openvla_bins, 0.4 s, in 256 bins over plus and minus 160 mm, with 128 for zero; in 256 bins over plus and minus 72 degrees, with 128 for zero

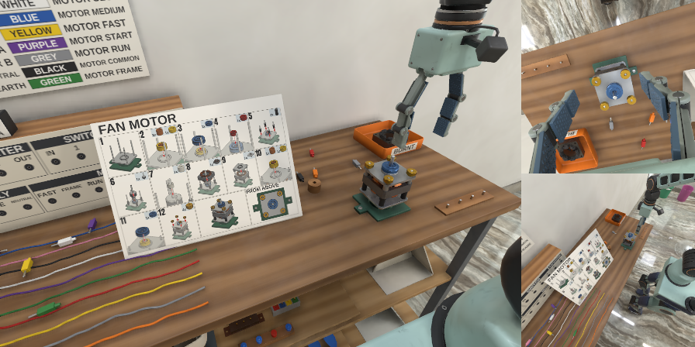R 312 -80 520, 7 80 59, -94 25 -24, 90. Base. Camera 489, -6 -81 -59

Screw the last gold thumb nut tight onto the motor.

done
